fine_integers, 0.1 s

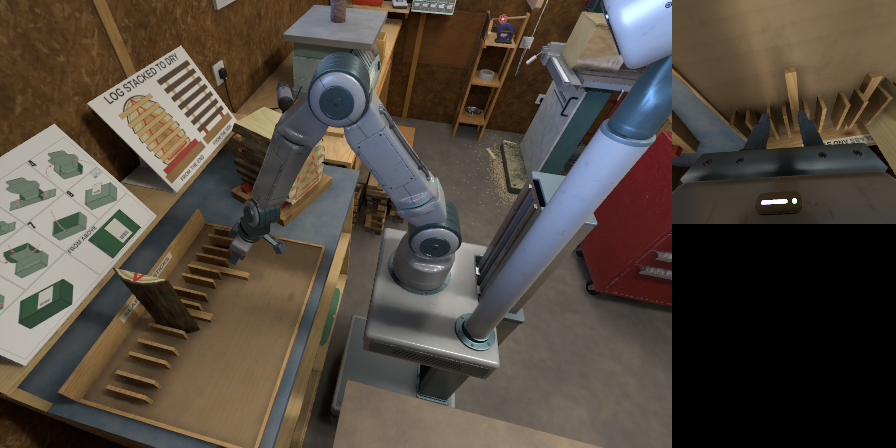R 566 53 95, 46 1 -89, 7 100 5, 40. Base. Camera 173 547 844, 14 -66 -73, -97 -23 2
56634,5325,9461,1143,26581,488,3995,0,0,0

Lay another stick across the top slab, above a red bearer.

57208,7038,7523,219,26501,169,3995,16,0,-2
